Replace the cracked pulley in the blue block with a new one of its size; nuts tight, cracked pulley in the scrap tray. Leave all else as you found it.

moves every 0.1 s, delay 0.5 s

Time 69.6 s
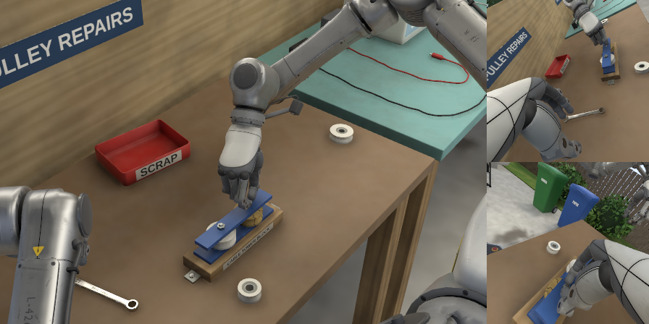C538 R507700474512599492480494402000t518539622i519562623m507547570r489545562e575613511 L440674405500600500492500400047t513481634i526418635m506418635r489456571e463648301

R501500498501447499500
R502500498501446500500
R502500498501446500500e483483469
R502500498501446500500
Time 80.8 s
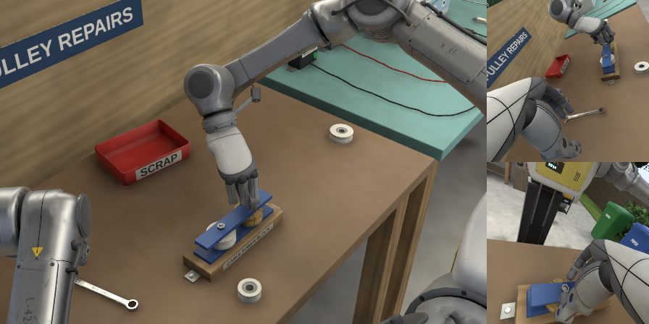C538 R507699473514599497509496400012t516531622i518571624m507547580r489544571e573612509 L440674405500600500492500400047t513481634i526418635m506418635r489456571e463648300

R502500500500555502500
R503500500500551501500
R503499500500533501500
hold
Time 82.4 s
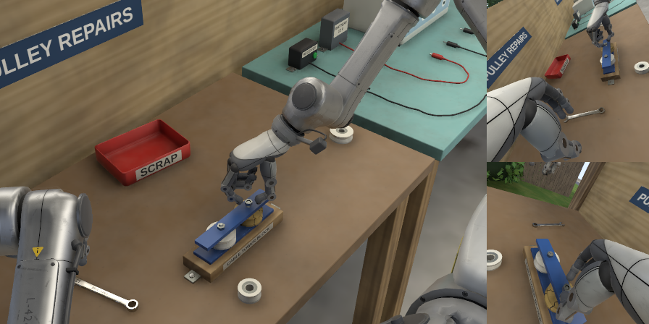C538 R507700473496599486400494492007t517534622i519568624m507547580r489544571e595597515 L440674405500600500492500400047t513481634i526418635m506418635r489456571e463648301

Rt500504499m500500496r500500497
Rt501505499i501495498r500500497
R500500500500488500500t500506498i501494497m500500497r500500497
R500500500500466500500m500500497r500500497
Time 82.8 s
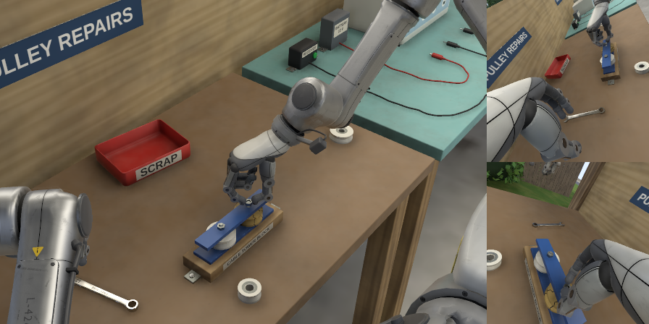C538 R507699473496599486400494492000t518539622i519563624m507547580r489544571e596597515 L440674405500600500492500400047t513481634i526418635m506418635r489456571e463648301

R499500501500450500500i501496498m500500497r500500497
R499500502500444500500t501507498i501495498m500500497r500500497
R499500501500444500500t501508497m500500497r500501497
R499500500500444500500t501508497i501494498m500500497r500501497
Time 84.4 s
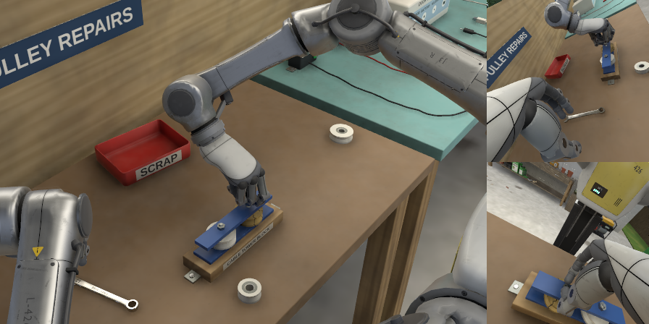C538 R507699474512599507583494445000t518539622i520562624m507548568r489546560e553615493 L440674405500600500492500400047t513481634i526418635m506418635r489456571e463648301

R503500499500443500500
R503500500500443499500e507472491
R502500500500443500500
R502500500501443500500
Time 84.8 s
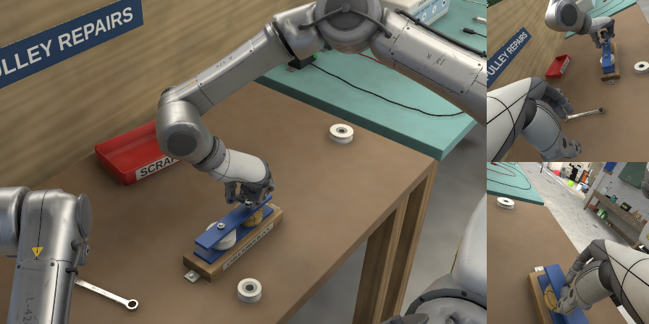C538 R507699473502599514597495523000t518539622i520562624m507548568r489546560e548606482 L440674405500600500492500400047t513481634i526418635m506418635r489456571e463648301

R502500501500444500500
R502500501500444499500e525479514
R502500501500444500500
R502500501500445500500
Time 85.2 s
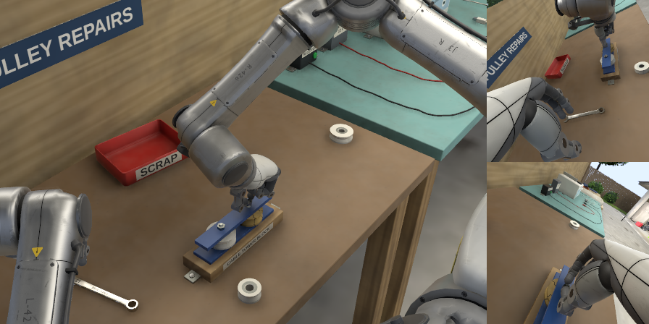C538 R507699473491599511549495587000t518539622i519562624m507548568r489546560e552594479 L440674405500600500492500400047t513481634i526418635m506418635r489456571e463648301

R502499501500457500500
R502499500500478500500e514496511
R501498500
R501497500t501506498i500495498
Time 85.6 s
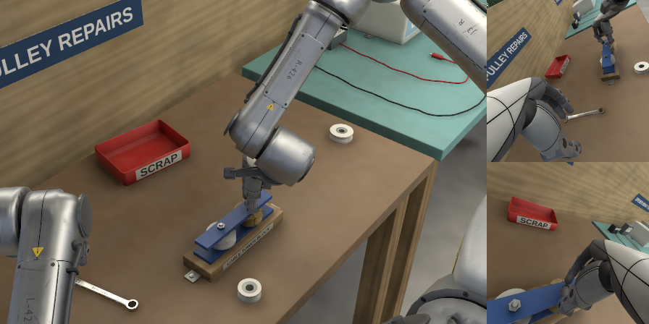C538 R507699473485599501469494595000t518539622i519562624m507548568r489546560e562584485 L440674405500600500492500400047t513481634i526418635m506418635r489456571e463648301

R501494500t501504498i500497498r500500501
R502492500t501503499m500500502r500499502
R502492501m500500503r500499503
Rm500499503r500499503
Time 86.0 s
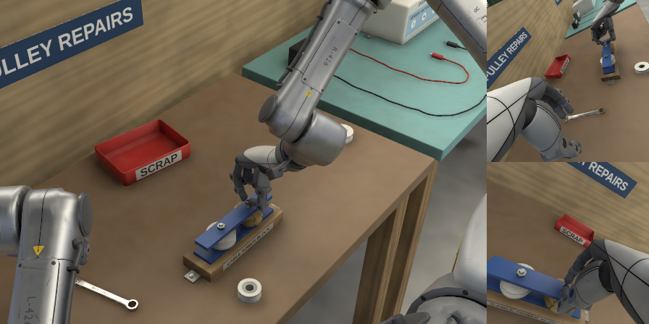C538 R507699473487599495434495575000t518540622i519562624m507548568r489546560e570582490 L440674405500600500492500400047t513481634i526418635m506418635r489456571e463648301

Rm500499502
hold
hold
hold
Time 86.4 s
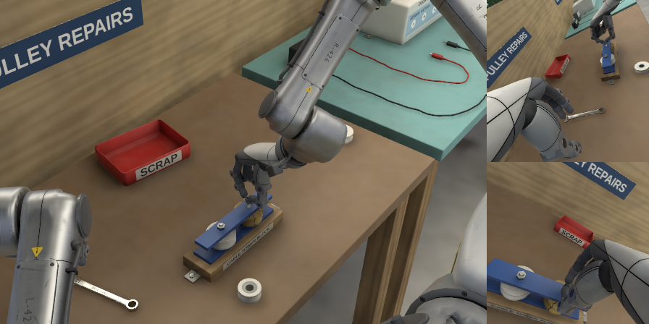C538 R507696473486599495435495575000t518540622i519563624m507548570r489545562e572580490 L440674405500600500492500400047t513481634i526418635m506418635r489456571e463648301

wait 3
R499493503
R494488507
R482489517
R471495526
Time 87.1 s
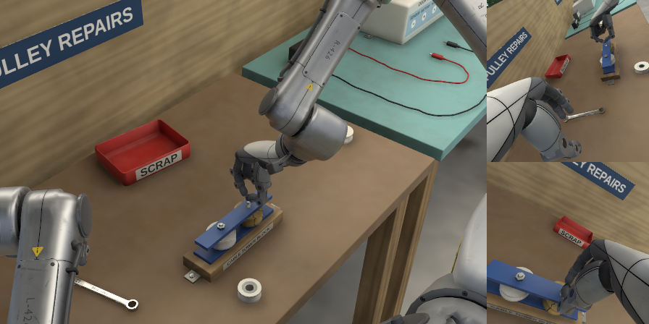C538 R507696473486599495435495576000t518540622i519563624m507547571r489545564e572580490 L440674405500600500492500400047t513481634i526418635m506418635r489456571e463648301

R465504531e490514504
R466513530e484521504
R477528520t501504498i501495498m500501500e480529505
R491542510t501505498m500501499r500501499e477535506
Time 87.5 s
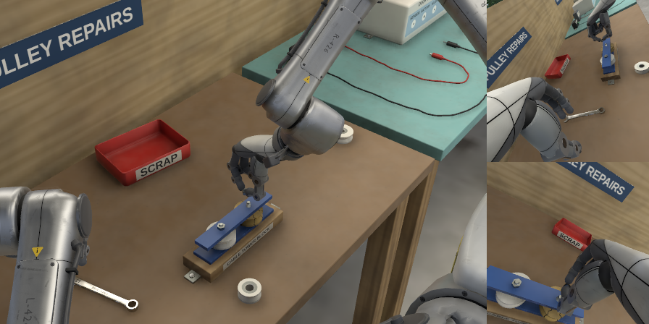C538 R503693477487599495435495576000t518540622i519563624m507547571r489545564e574579491 L440674405500600500492500400047t513481634i526418635m506418635r489456571e463648301

R499543502t501506498i501494498m500501498r500501498
R501536500i501493497m500501498r500501497
R502525499t501507498m500500498
R502514500t501504498i501495497
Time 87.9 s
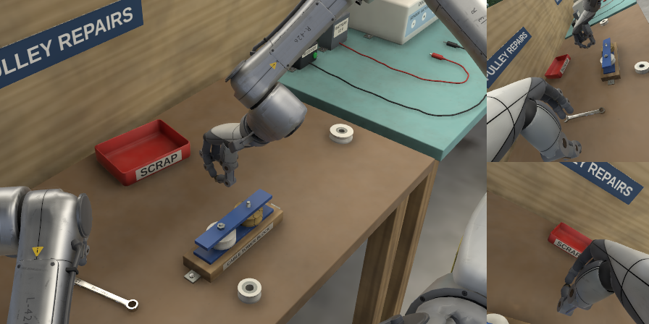C538 R490699488487599495435495576000t518540622i519563624m507547571r489545564e568586493 L440674405500600500492500400047t513481634i526418635m506418635r489456571e463648301

R502508499t500502499i500497498m500500501r500500501
R502506500i500498499m500500501
R502504500t500501500i500499500r500500501
Rt500501500i500500501m500500499r500500499
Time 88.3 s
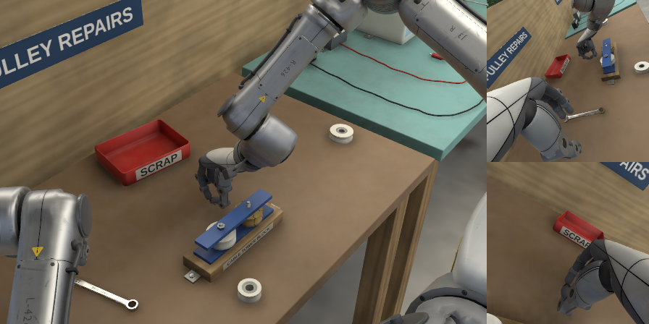C538 R489714489487599495435495576000t518540622i519563624m507548569r489546561e562598495 L440674405500600500492500400047t513481634i526418635m506418635r489456571e463648301

Rt500499500i500501500
Ri500502500
Rt500498500
R501499500t500496500i500503500m500499503r500499503
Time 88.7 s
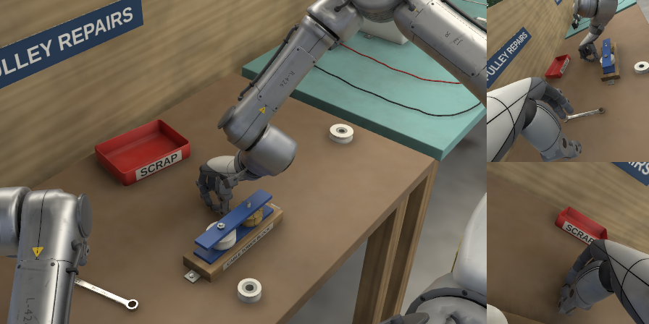C538 R489717489486599495435495576000t518540622i519563624m507548569r489546562e561601495 L440674405500600500492500400047t513481634i526418635m506418635r489456571e463648301

Rt499493500i499506500m500500506r500499506
Rt499493500i499506500m500500506r500499506
Rm500500506r500499506
Rm500499505r500499505
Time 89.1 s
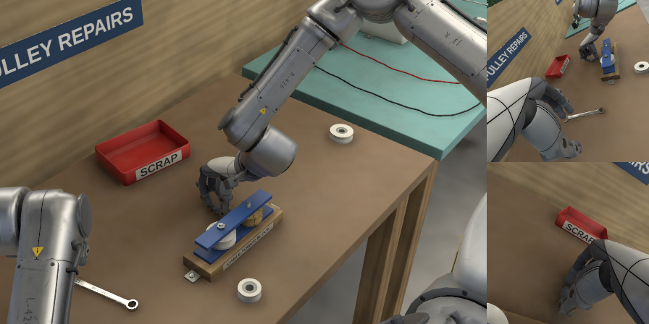C538 R489718489486599495435495576002t518539622i519564624m507548569r489546561e561601495 L440674405500600500492500400047t513481634i526418635m506418635r489456571e463648301

Rm500499504r500499503
Rm500500502
Rm500500501
hold
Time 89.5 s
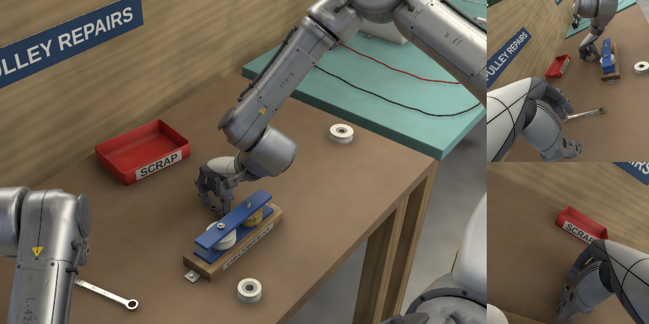C538 R489717489486599495435495576012t517531622i518571624m507548576r489545568e561601495 L440674405500600500492500400047t513481634i526418635m506418635r489456571e463648301

Rm500500501
hold
R501498500
R501490500
R502479500500501500500
R502464500500505500500
R502454498500510500500e509469487
R503451487500517500500e503468479
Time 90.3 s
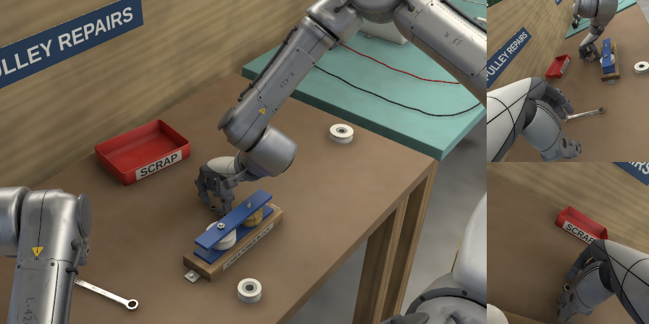C538 R489717489486599495435495576012t516531622i518571624m507547580r489544571e561600495 L440674405500600500492500400047t513481634i526418635m506418635r489456571e463648301

R506456474500522500500e495472471
R508473459500526500500r500500501
R510490448500528499500
R511499443500528499500
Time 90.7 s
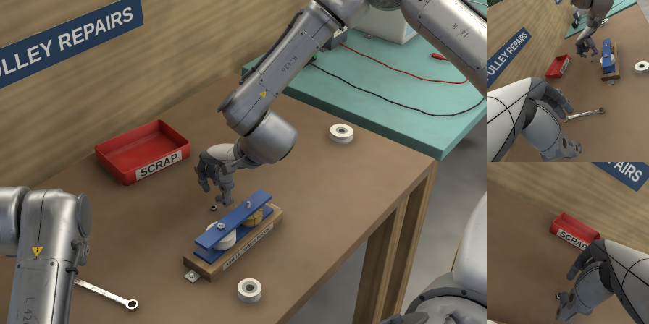C538 R489704489486599496441494580012t516531622i518571624m507547580r489544571e565591492 L440674405500600500492500400047t513481634i526418635m506418635r489456571e463648301

R510501447500529499500
R508501465500538500500
R504501484499548500500e473525476
R501501495499554500500
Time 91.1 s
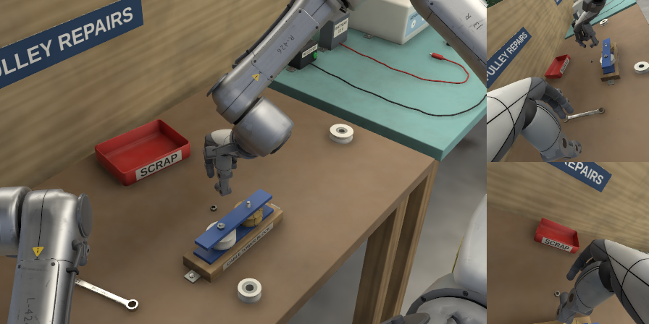C538 R492692473485599502473494596012t516531622i518571624m507547580r489544572e559582478 L440674405500600500492500400047t513481634i526418635m506418635r489456571e463648301

R500501498499556499500
R500501499499556499500
R500500500500556500500
R501500500500557500500
